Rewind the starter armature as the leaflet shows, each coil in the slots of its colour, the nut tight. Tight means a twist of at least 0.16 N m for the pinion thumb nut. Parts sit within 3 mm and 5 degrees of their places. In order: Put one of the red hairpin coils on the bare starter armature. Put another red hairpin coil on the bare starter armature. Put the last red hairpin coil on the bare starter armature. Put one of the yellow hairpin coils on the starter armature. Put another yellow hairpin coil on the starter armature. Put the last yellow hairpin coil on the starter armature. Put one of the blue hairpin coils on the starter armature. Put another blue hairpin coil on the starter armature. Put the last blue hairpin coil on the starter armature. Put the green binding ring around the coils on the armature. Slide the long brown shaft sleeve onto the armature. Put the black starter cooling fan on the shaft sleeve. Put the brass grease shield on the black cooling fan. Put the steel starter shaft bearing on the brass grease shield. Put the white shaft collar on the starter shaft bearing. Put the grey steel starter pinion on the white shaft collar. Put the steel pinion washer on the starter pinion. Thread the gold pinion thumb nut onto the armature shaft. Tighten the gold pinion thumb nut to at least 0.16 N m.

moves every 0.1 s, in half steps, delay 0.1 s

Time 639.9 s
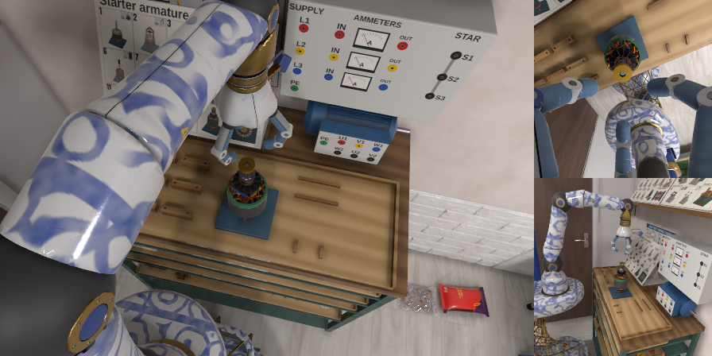C561 R496624335500600500537500407059t500462639i532518639m468519639e462564260

hold
hold
hold
hold
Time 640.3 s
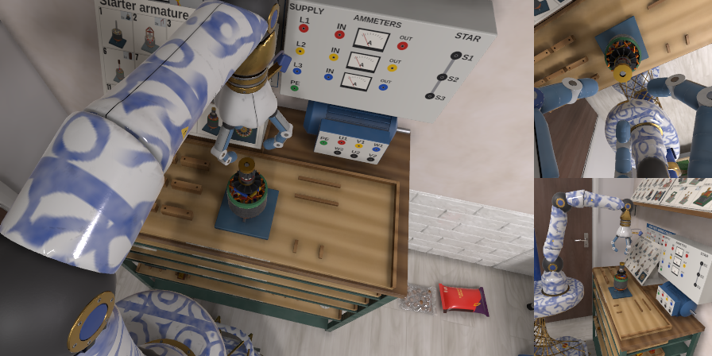C561 R496625335500600500537500407059t500462639i532518639m468519639e462564260

hold
hold
hold
hold
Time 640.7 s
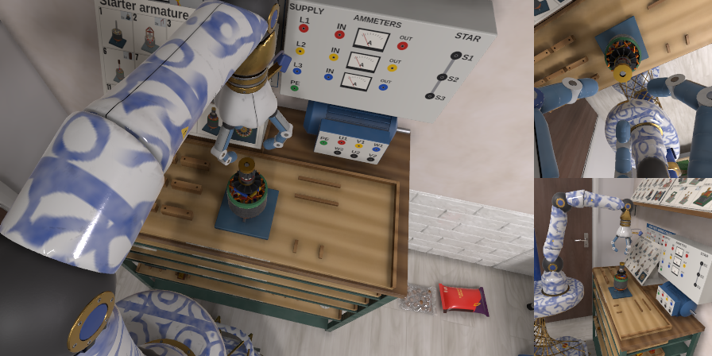C561 R496625335500600500537500407059t500462639i532518639m468519639e462564260

done
